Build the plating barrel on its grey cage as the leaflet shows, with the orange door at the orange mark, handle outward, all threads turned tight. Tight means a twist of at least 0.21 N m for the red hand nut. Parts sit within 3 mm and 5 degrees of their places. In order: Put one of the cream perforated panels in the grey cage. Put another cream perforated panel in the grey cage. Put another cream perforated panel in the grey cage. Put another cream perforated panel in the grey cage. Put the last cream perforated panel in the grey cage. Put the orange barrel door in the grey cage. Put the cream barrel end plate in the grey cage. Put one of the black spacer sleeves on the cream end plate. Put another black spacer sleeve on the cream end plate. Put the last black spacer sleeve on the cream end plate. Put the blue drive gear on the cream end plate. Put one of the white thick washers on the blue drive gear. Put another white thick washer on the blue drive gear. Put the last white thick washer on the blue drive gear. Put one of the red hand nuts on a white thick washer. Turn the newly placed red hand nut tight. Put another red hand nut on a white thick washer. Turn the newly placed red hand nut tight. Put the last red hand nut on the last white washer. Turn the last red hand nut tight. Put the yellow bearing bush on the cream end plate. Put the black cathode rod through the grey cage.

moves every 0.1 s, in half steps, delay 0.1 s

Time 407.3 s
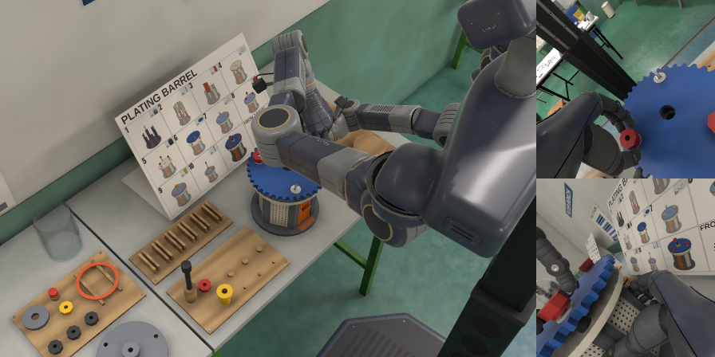C552 R516811500476513404403500524087t515492624i521594626m504594626r487594622l472591608e612775503 L525787499500600500442500582032t516477624i525431626m506430626r490459556l478459551e506725450

Li499500500
L502498499r500500502l500500502
Lr500500502l500500503
hold
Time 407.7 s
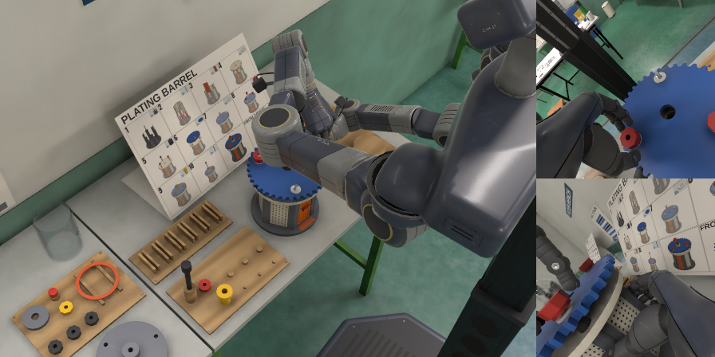C552 R516811500476513404403500524087t515492624i521594626m504594626r487594622l472591608e612775503 L525787499500600500442500582035t515478624i524429626m506428626r491460562l479461556e506725450

Lr500500502l500500503
Lr499500502
L501500496500496500500
L501500496500460500500r500500502
L501500497502420499500e453520448
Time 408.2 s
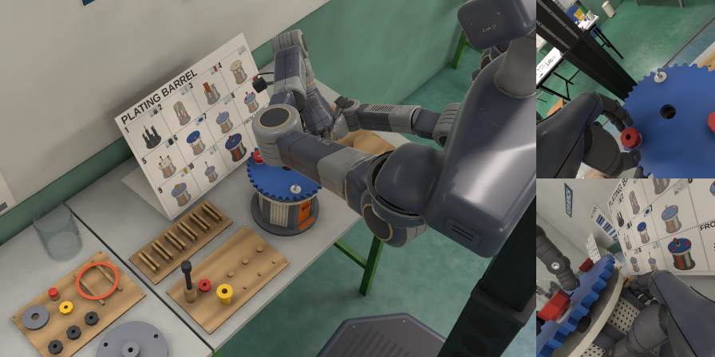C552 R516811500476513404403500524087t515492624i521594626m504594626r487594622l472591608e612775503 L525787499500600500442500581035t515478624i524429626m506428626r490460565l478461559e506725450

L499498496502402499500
L500498494500398500500
L503498495499396498500e454540406
L501498497502396499500
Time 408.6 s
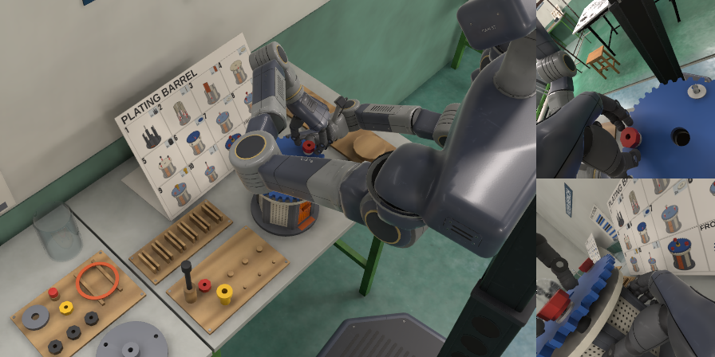C552 R516811500476513404403500524087t515492624i521594626m504594626r487594622l472591608e612776503 L525787499499600500404499527035t515478624i524429626m506428626r490460566l478461559e495732435

L501500497502396499500e471536400
L501500497502398499500
L501498497502400499500
L503498497502402499500e506538430
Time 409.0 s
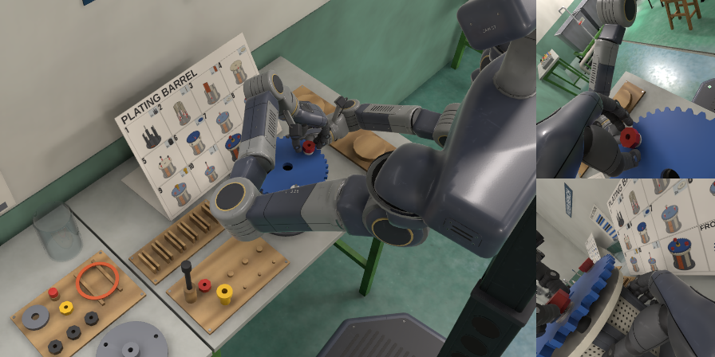C552 R516811500476513404403500524087t515492624i521594626m504594626r487594622l472591608e612775503 L525787499499600499413499451035t515478624i524429626m506428626r490460566l478461559e489739414

L503498497500404500500e516544448
L504500499500404500500
L504500499500404500500
L502500499500404500500
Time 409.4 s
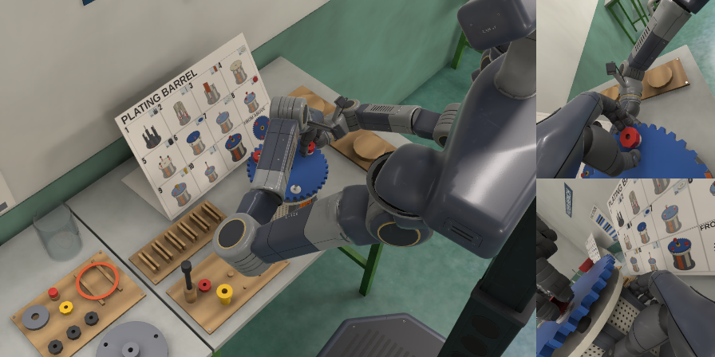C552 R516811500476513404403500524087t515492624i521594626m504594626r487594622l472591608e612775503 L525787499500600499459499409035t515478624i524429626m506428626r490460566l478461559e491748402

L502500499500402500500
L502500499501398502500
L502500499499396503500e547528573
L501502497498396501500
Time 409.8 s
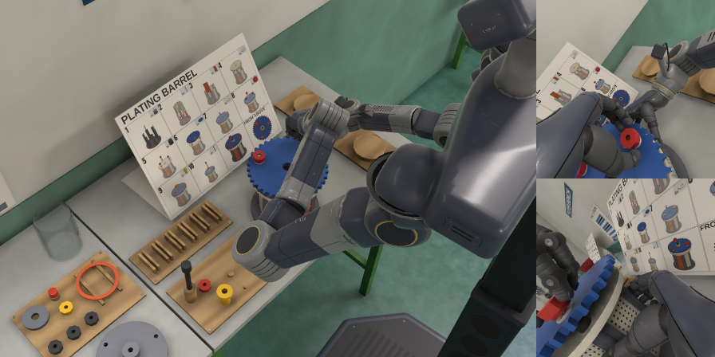C552 R516811500476513404403500524087t515492624i521594626m504594626r487594622l472591608e612775503 L526787499501600500531500405035t515478624i524429626m506428626r490460566l478461559e501758407

L501502497498416501500t500495500i500507500m500506500
L501502497497452503500
Lt500495500i500507500m500506500
L501500496498502501500t500499500i500502500
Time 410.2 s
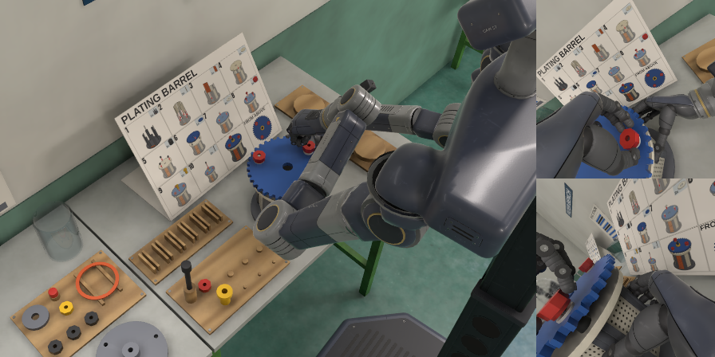C552 R516811500476513404403500524087t515492624i521594626m504594626r487594622l472591608e612776503 L526787500501600501583500444030t515476624i524432626m506431626r490460566l478461559e509760421

L501500496500530500500t501490497i499505498m500505498r500500499l501500499e479494475
L501500496498570501500t502480494i499510496m500508496r500500497l501500497
L501500496498594501500t501480494m500508496e454486425
L501498496500600500500t500479494i499511497m500509497r500500497
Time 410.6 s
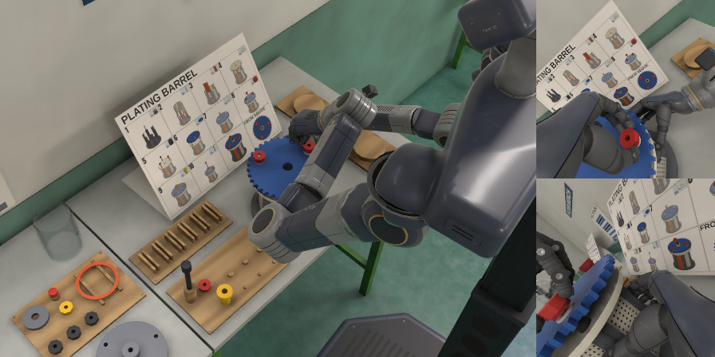C552 R516811500476513404403500524087t515492624i521594626m504594626r487594622l472591608e612775503 L526787500500600500575500434024t516474624i523436626m506435625r490460566l479461559e505759416

L501498496502602499500t501476492i498512496m500511496r500500497l500500498
L501498497501602497500t501473491i497514496m499512495l500500498e450452458
L499498498499600498500t501475491r500500497l501499498
L499498498500596500500t501476492i498513496r500500497l501499498
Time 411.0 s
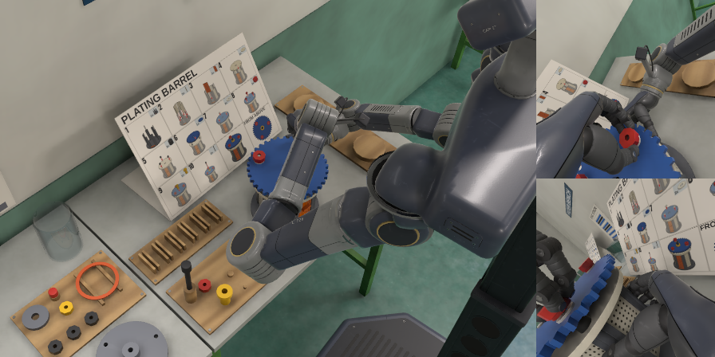C552 R516811500476513404403500524087t515492624i521594626m504594626r487594622l472591608e612775503 L526787499500600500510500400022t516472624i524436625m506435625r490460562l479461555e495752403

L497498499502594499500t501479493i499512496m500510496l500499498
L497498499501594497500t501480493i499511496r499499497l500500498
L499500498499596498500t500482495i498510497m501509497l500499498
L500498500500600500500t500483495m500508497
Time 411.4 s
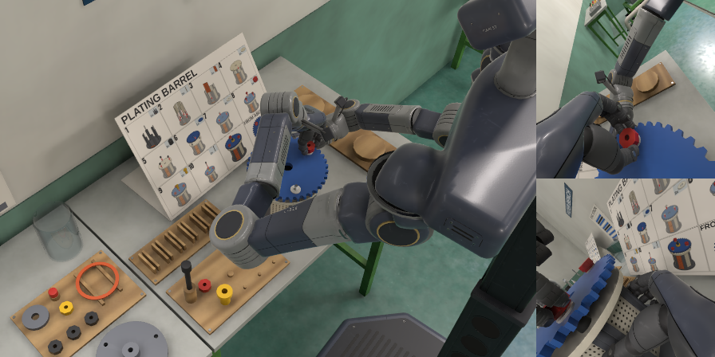C552 R516811500476513404403500524087t515492624i521594626m504594626r487594622l472591608e612775504 L525787499500600499435499424022t516472624i524436625m505435625r490460558l479460553e489743406

L500498500502602499500i498509497m500508497r500499499l500499499
L500498500501602497500t500483495e520462597
L502498499500602500500r500498499
L502498499500604500500
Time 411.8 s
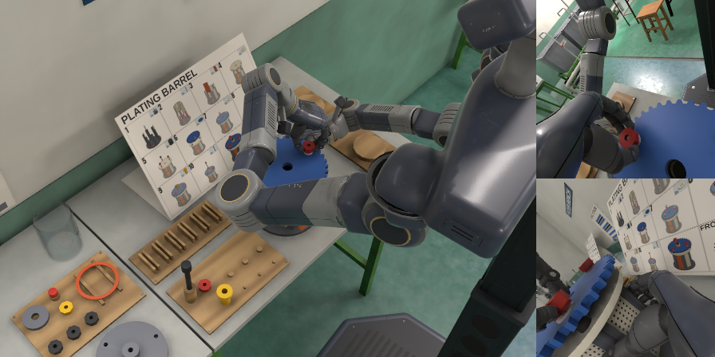C552 R516811500476513404403500524087t515492624i521594626m504594626r487594622l472591608e612775504 L525787499500600500401500489022t515472624i524436625m506435625r490458557l479459551e491737424

L502498499500604500500t500481494i499511497m500509496e550456599
L504498501498602501500
L504498499498590501500t500487497i499507498m500506498
L504498499500558500500t500497500i499501500m500502500
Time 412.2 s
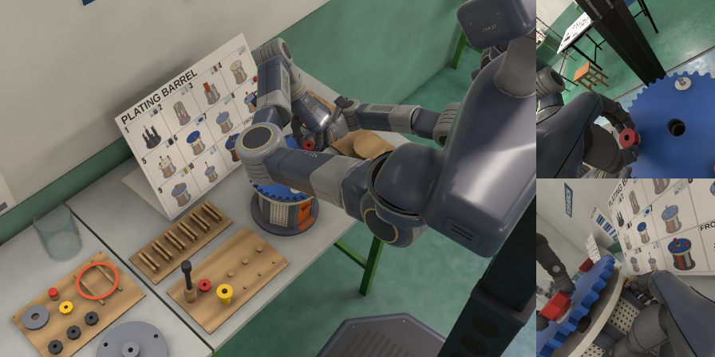C552 R516811500476513404403500524087t515492624i521594626m504594626r487594622l472591608e612775503 L525787499500600501415500553022t515472624i524436625m506434625r490457556l478459551e501728444

L504498499500528500500t500501500i499499500m500499500
Lt500502500i500497500m500498500
L503498497t500503500i500497500m500496500
L503498497500502500500t499504500i500495500m500495500r500501501l500500501
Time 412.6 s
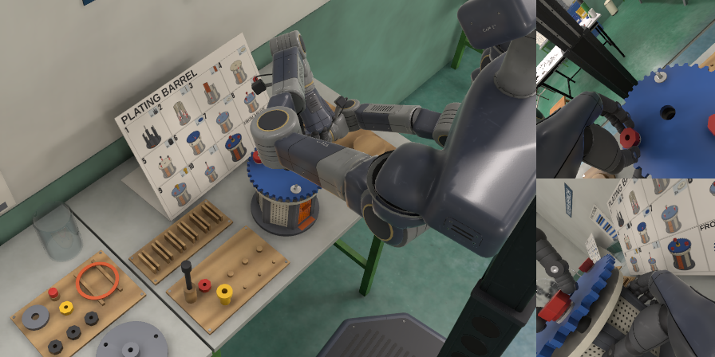C552 R516811500476513404403500524087t515492624i521594626m504594626r487594622l472591608e612775503 L525787499500600500440500580026t516475624i524434626m506433625r490457556l478459551e505726449

Lr500502504l500501503
Lm500498500r500501503
Lr500501506l501502505
Li500499500r500501505l500501503
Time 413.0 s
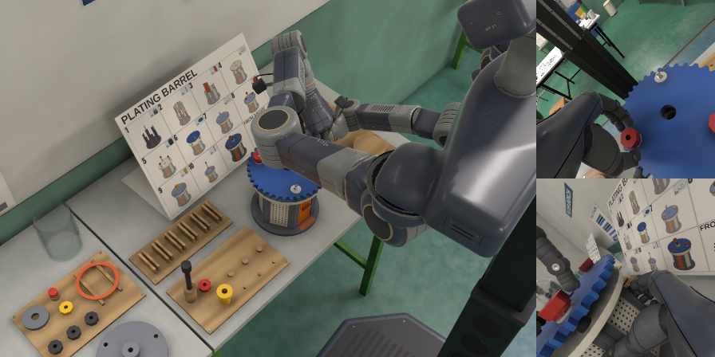C552 R516811500476513404403500524087t515492624i521594626m504594626r487594622l472591608e612775503 L525787499500600500441500581035t515478624i524429626m506428625r490459559l478459553e506726449

L501500496r500500504l500500503
Lr500500502l500500503
Lr500500502l500500502
hold
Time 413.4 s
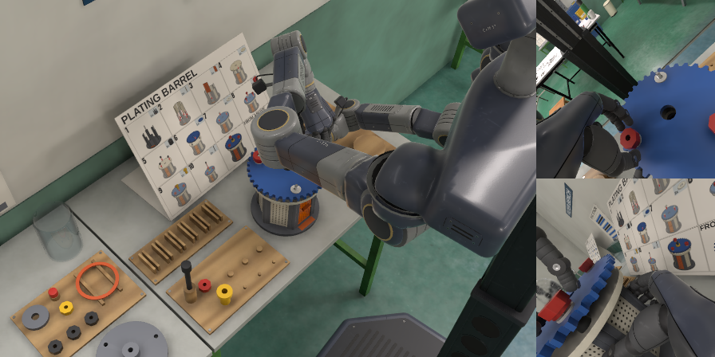C552 R516811500476513404403500524087t515492624i521594626m504594626r487594622l472591608e612775503 L525787499500600500441500581035t515478624i524428626m506428625r490459564l478460557e506726449

Lr500500502l501500501
L501498496500498500500
L501498496500470500500e482500485
L501500496500428500500
L499500496500404500500
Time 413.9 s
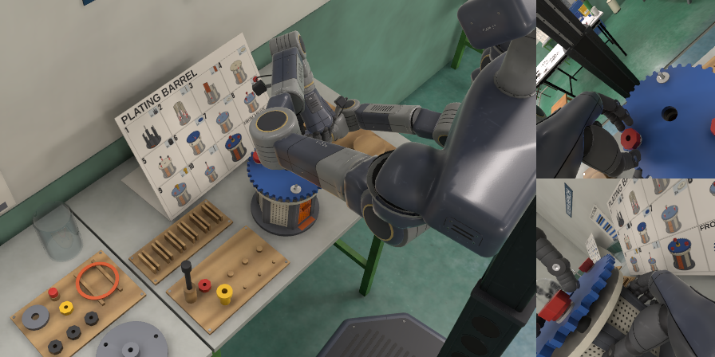C552 R516811500476513404403500524087t515492624i521594626m504594626r487594622l472591608e612775503 L525787499500600500434500575035t515478624i524428626m506428625r490459566l479461559e504726448

L499498496500398500500
L501498497500398500500e455538408
L501498497502398499500
L501498497502398499500e472538402
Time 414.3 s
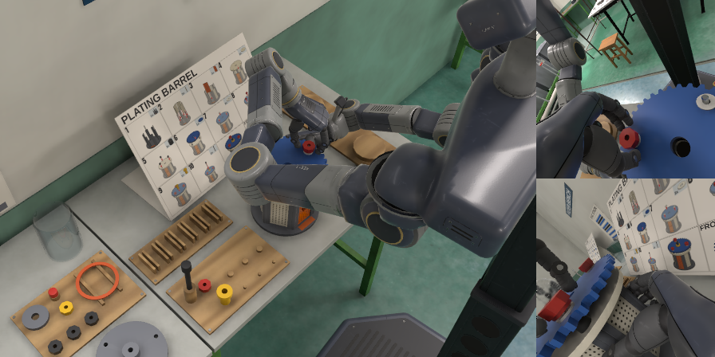C552 R516811500476513404403500524087t515492624i521594626m504594626r487594622l472591608e612775503 L525787499499600499401499511035t515478624i524428626m506428625r490459566l479461559e493734430

L501498497502398499500
L501498497500400500500e489528417
L503498497500402500500
L504500499502404499500
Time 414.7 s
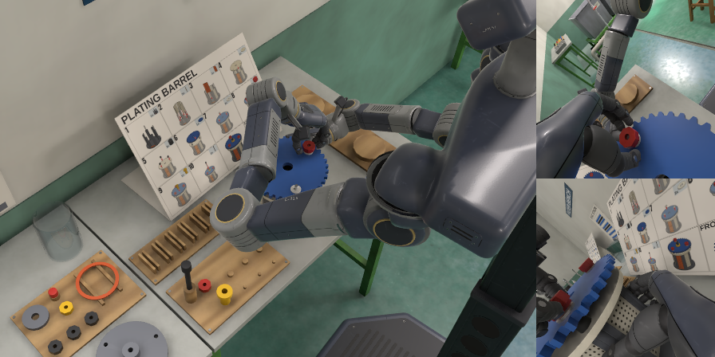C552 R516811500476513404403500524087t515492624i521594626m504594626r487594622l472591608e612775503 L525787499499600499421499439035t515478624i524428626m506428625r490459566l479461559e489741410

L502500499502408499500
L502498499500412500500
L502498499500410500500
L502500499500406500500e534542520
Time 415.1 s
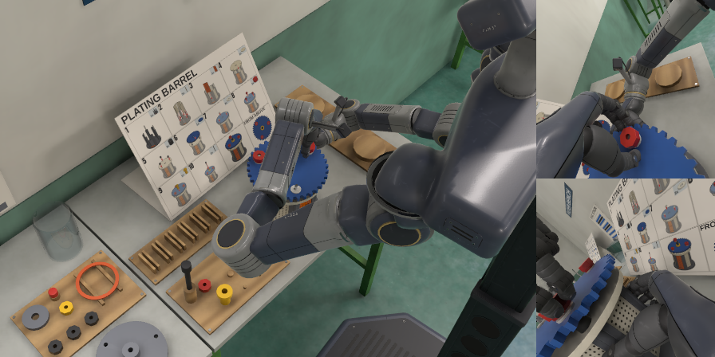C552 R516811500476513404403500524087t515492624i521594626m504594626r487594622l472591608e612775504 L525787499500600500479500402035t515478624i524428626m506428625r490459566l479461559e491747402

L502500499500402500500
L499500498499398503500e544534563
L499502498499398503500
L499502498498406501500t500495500i500506500m500505500
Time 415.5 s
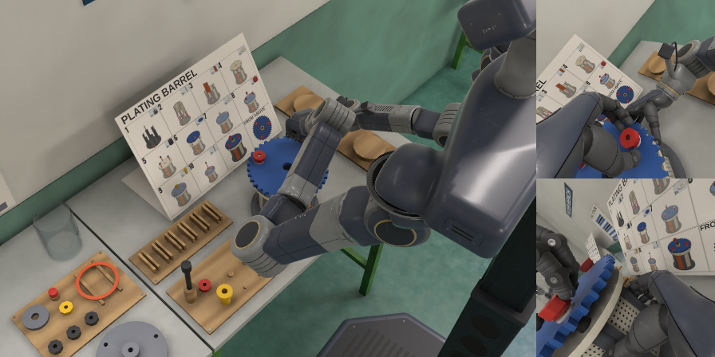C552 R516811500476513404403500524087t515492624i521594626m504594626r487594622l472591608e612775504 L526787499501600501549500413035t515478624i524428626m506428625r490459566l479461559e500756410

L501502497498438501500e532504557
L501500496497472503500t500495500i500506500m500505500
L501500496496496501500t500495500i500505500m500505500
L501500496498516501500t500494499i499504499m500503499r500500499
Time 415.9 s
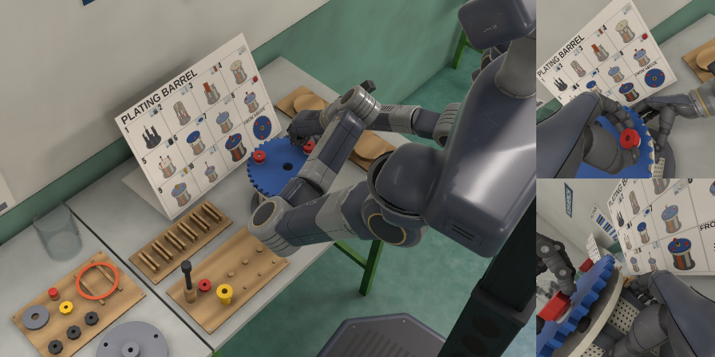C552 R516811500476513404403500524087t515492624i521594626m504594626r487594622l472591608e612775503 L525787500500600501583500444027t515475624i524433626m506432625r490459566l479461559e507758421

L499500496500552500500t501485496i499508497m500507497r500500497l500500498
L501502496500584500500t502477492i498511496m500510495e456486430
L501500496500598500500t501476492m500510496r500500497l500500497
L501500496500600500500t501476492i498512497m499511496r500500497
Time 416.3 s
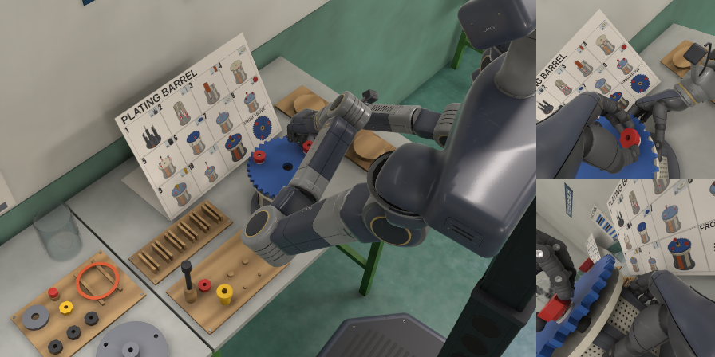C552 R516811500476513404403500524087t515492624i521594626m504594626r487594622l472591608e612775503 L525787499500600500559500419022t516472624i524436625m506435625r490459564l479460558e501757413

L501500496500600500500t500477492i498513496r500500497l501499498e452454451
L501500496500600500500r500500497l501499498
L499500496499596498500t500479493i498512496m500511496r500500497l500499498
L499500496499592498500t499480493l500500498
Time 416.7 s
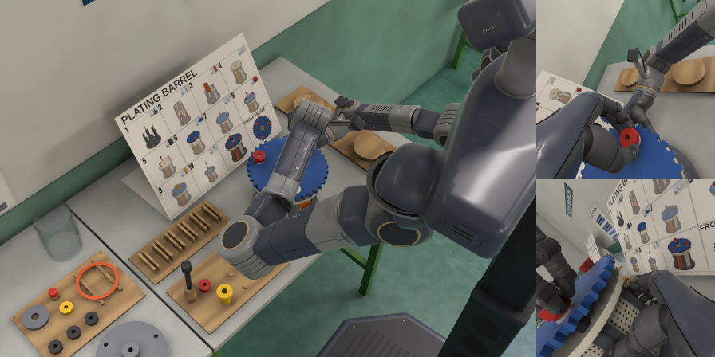C552 R516811500476513404403500524087t515492624i521594626m504594626r487594622l472591608e612775504 L526787499499600499498499400021t517471624i524436625m505434625r490459561l479460556e491747403

L499500498501592497500t499481494i499511497m501510497r500499497l500500498
L499500498502592499500l500499498
L499500498500594500500t499482494l500499498
L499500498500598500500i498510497r499499498
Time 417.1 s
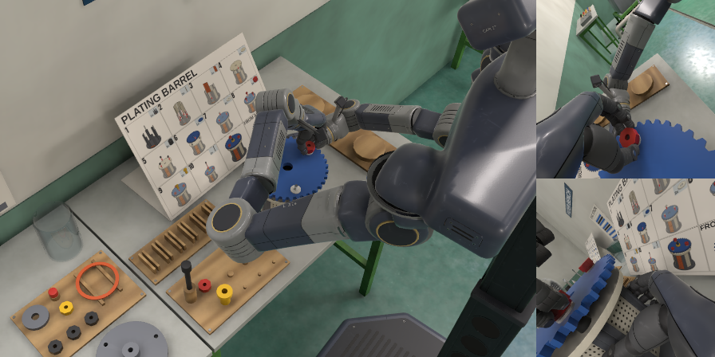C552 R516811500476513404403500524087t515492624i521594626m504594626r487594622l472591608e612775503 L525787499499600500428500431022t516471624i524436625m506434625r490459558l479459553e488740408

L501500497499600498500t499483495m499510496e518470591
L501500497497602499500r499499499
L502500499498602501500t499484495i499509497m499509497
L502500499500600500500t499483495r500499500e545458599
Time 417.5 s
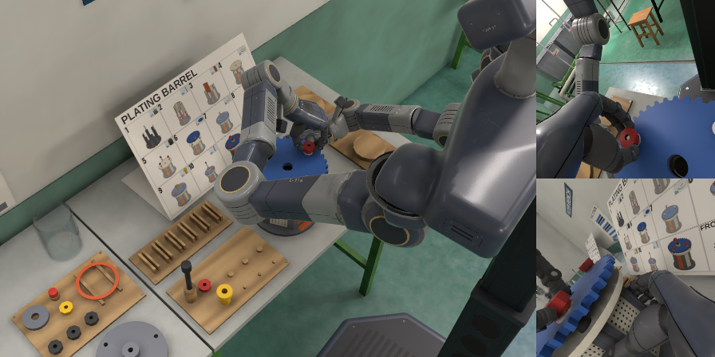C552 R516811500476513404403500524087t515492624i521594626m504594626r487594622l472591608e612775503 L525787499500600500400500498022t515472624i524436625m506434625r490458556l478458551e491734426

L501498497500600500500
L501498497500600500500t499483495m500508497
L502498499498574501500t500493498i499504499m500504499
L502498499498540501500t501500500i500499500m500500499r500501500
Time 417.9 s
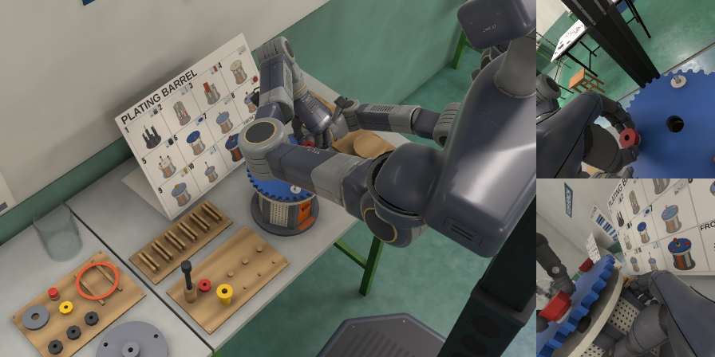C552 R516811500476513404403500524087t515492624i521594626m504594626r487594622l472591608e612775503 L525787499501600500425500566022t515472624i524437625m506434625r490457556l478458551e502727445

L503498497501516502500t500502500i500498500m500498500
Lt500503500i500497500m500497500
Lt499504500i500496500m500496500
Lt499504500i500495500r500501502l500501502
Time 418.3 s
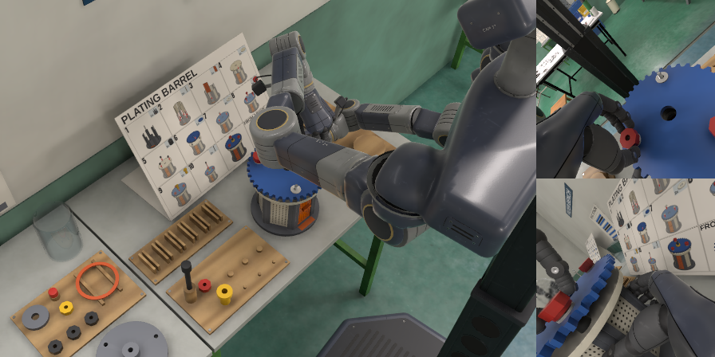C552 R516811500476513404403500524087t515492624i521594626m504594626r487594622l472591608e612775503 L525787499500600500439500579026t516474624i524434625m506433625r490458556l478458551e505725449

Lm500497500r500501506l500501503
L501500497500474500500e486498490
L501500496500434500500l501501505
L498498494500408500500r500500502
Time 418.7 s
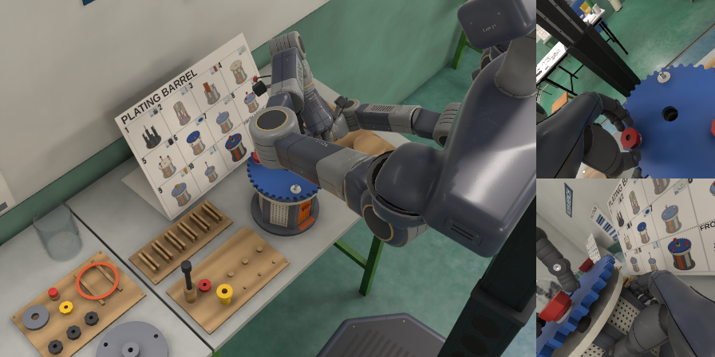C552 R516811500476513404403500524087t515492624i521594626m504594626r487594622l472591608e612775503 L525787499500600500433500574034t515478624i524429625m506429625r490459561l478460554e504725448

L499498496502400499500i499499500r500500502l501501504
L501498496502398499500r500500502l500500502e451536411
L501498497502398499500r500500502
L501498497502400499500r500500502l500500501
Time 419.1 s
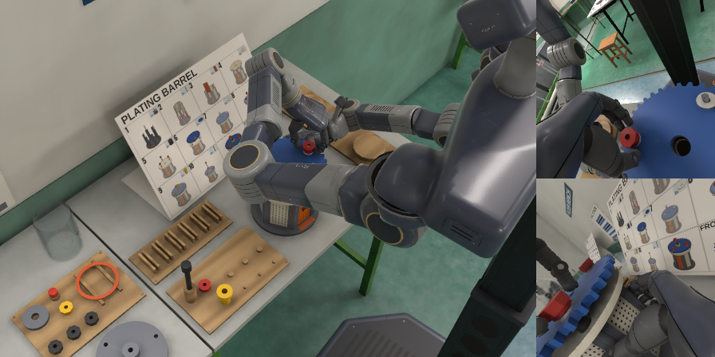C552 R516811500476513404403500524087t515492624i521594626m504594626r487594622l472591608e612775503 L525787499499600500402499521035t515478624i524429625m506428625r490459564l479461558e493733430

L503498497501400497500e480532408
L503500497499402498500
L501500497500404500500
L503500497500406500500e509536444
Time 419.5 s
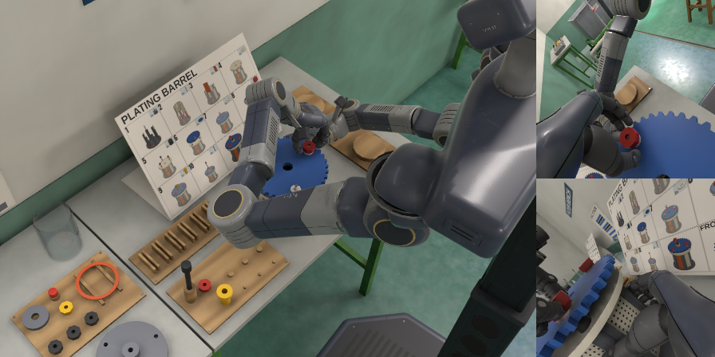C552 R516811500476513404403500524087t515492624i521594626m504594626r487594622l472591608e612775503 L525787499500600500415500447035t515479624i523428625m506428625r490459566l479461559e488739411

L504498499502406499500
L502498499500406500500e525544481
L502498499500406500500
L502500499500404500500
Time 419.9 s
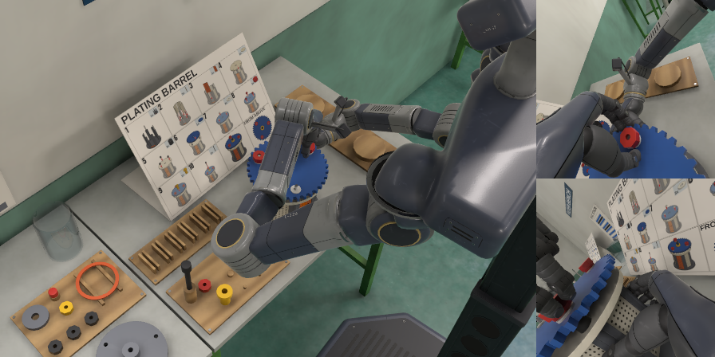C552 R516811500476513404403500524087t515492624i521594626m504594626r487594622l472591608e612775503 L525787499500600500478500402035t515479624i523428625m506428625r490459566l479461559e491747402

L502500499499402503500
L500502500499400503500e546532563
L499502498498398501500
L499502498498408501500t500495500i500504500m501504500
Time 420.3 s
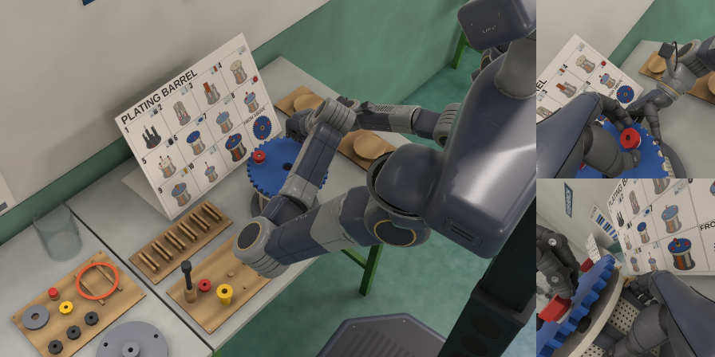C552 R516811500476513404403500524087t515492624i521594626m504594626r487594622l472591608e612775504 L525787499501600501549500413035t515479624i523428625m506428625r490459566l479461559e501757409

L503502497499442503500e527502554
L503500495497476503500t500495500i500504500m500505500
L498500494496498501500t500496500i500504500m500505500
L499500496498520501500t500501500i500504500m500505500
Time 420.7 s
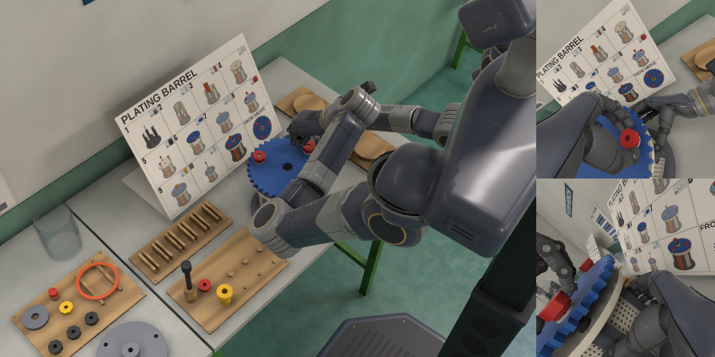C552 R516811500476513404403500524087t515492624i521594626m504594626r487594622l472591608e612775503 L526787500500600501582501443028t515475624i523432625m507432625r490459566l479461559e507759420

L501500496500556500500i500505500m500499500
L503502495500586500500t500491498i500503499m500503499e458488432
L503500495500596500500t501478494i499507498m499508497r500500497l500500498
L501500496500598500500t502470489i498512495m499514494l501500497
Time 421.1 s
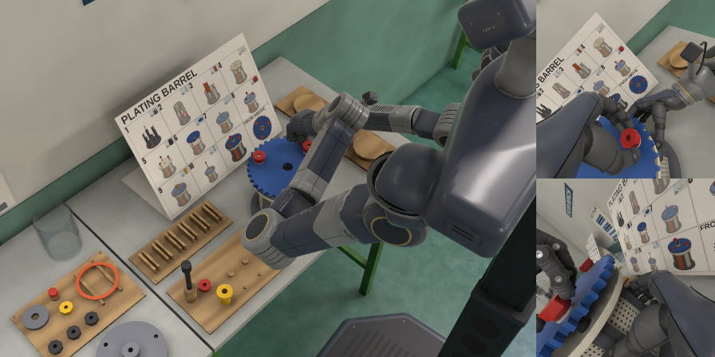C552 R516811500476513404403500524087t515492624i521594626m504594626r487594622l472591608e612776503 L525787499500600500563500423026t516475625i524435626m506434626r490459566l479461559e502757412

L501500497500600500500t501473490i498514495r500500497e451452455
L499498498499598498500m500514494r500500497l501499497
L499498498499594498500
L499498498501592497500t500475491r500500497l500500498
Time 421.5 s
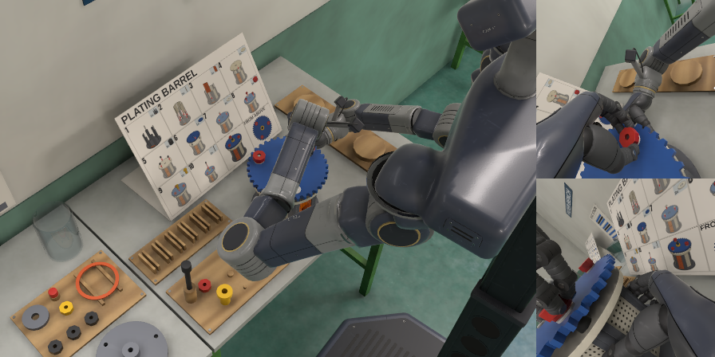C552 R516811500476513404403500524087t515492624i521594626m504594626r487594622l472591608e612775503 L526788499499600499494499400021t517471624i523435625m506435625r490459563l479461557e492748402

L499498498501592497500t500477492i498513496m500513495r500500497l500500498
L501498497500594500500t500479493i499512497m499512496l500500498
L502498499500596500500i499511497r500499497l500499498
L502498499499598498500t500480494l500499498
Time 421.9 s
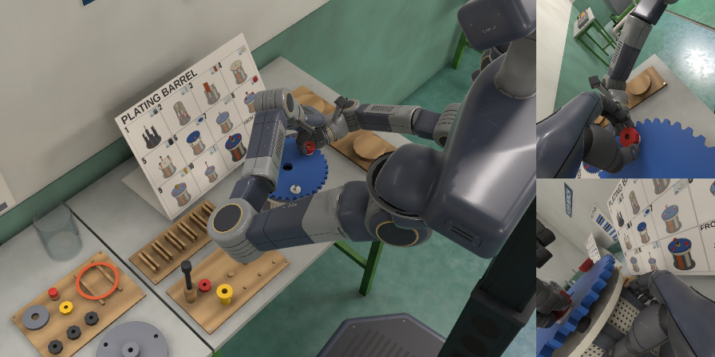C552 R516811500476513404403500524087t515492624i521594626m504594626r487594622l472591608e612775503 L525787499499600500426499433021t516471624i524435625m506434625r490460559l479460553e488741409

L502498499499598498500t499481494i498510497m500511496e518466591
L502498499500598500500t499482494i498509497m501510496r500499499l500499499
L501498497500598500500t499483495l500499499
L501498497500600500500i499508498m500509497r499499499e544458595
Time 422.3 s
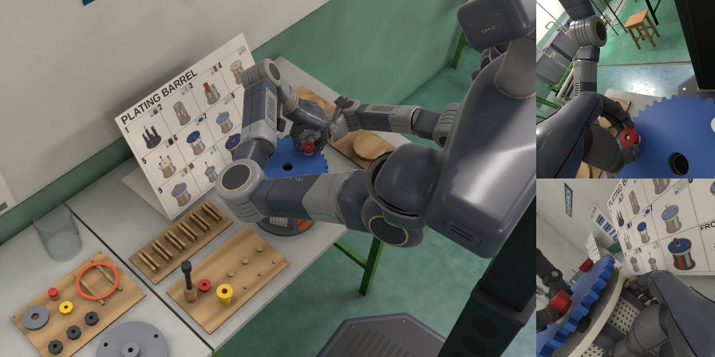C552 R516811500476513404403500524087t515492624i521594626m504594626r487594622l472591608e612775503 L525787499500600500400500491022t516472624i524436625m506435625r490459557l478459552e492735427

L502498499500600500500t500485496i499507498m499508497r499499499
L502498499500594500500t500490498i499504499m500505498
L501498497500566500500t500496499i500502499m500502499r501500500
L501498497501532502500t499500500i500499500m501500500
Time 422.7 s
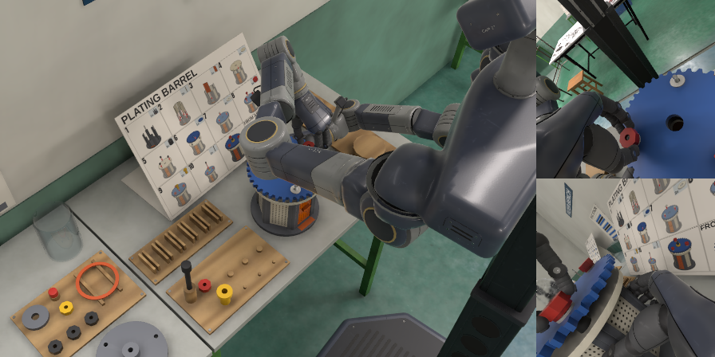C552 R516811500476513404403500524087t515492624i521594626m504594626r487594622l472591608e612776503 L525787499500600500426500567022t516472624i524436625m506435625r490457556l478458551e502727446

L501498497501512502500t499502500i500498500m500498500
Lt499503500i500497500m500497500
Lt499504500i500496500m500496500
Lt499504500i500496500m500496500r499500503l501502502
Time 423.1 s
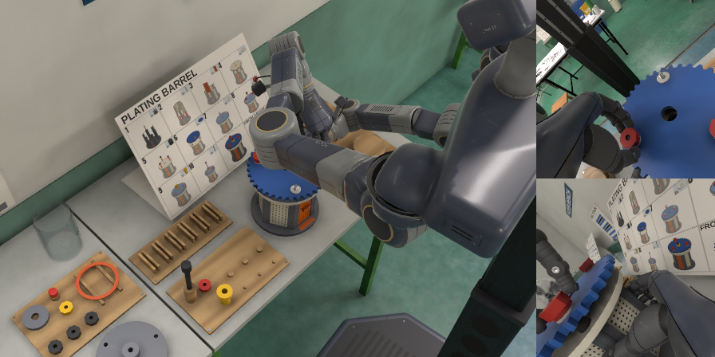C552 R516811500476513404403500524087t515492624i521594626m504594626r487594622l472591608e612776503 L525787499500600500437500578027t516475625i524433625m506432625r491458556l478458551e505726449

Lt500502500r499501504l500501503
L501500496500498500500r499502507l500502506
L501500496500470500500i500499500l500501503e484504482
L501500497500430500500r500500504
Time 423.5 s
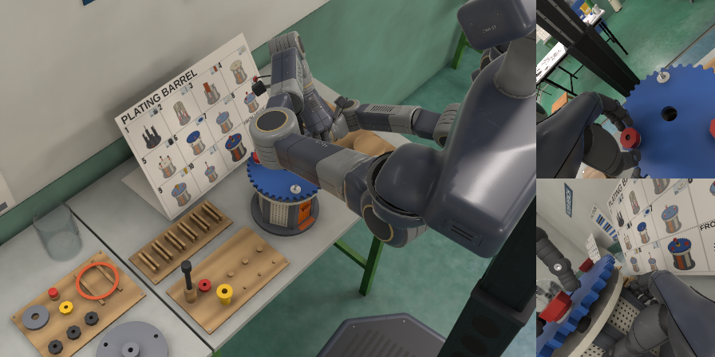C552 R516811500476513404403500524087t515492624i521594626m504594626r487594622l472591608e612776503 L525787499500600500437500577034t515478625i524429625m506429626r490459560l478460554e505726449

L499500496500406500500r500500502l500500502e448530427
L501498496502398499500r500500502
L501498496502398499500r500500502e453538404
L501498496502400499500l501500502
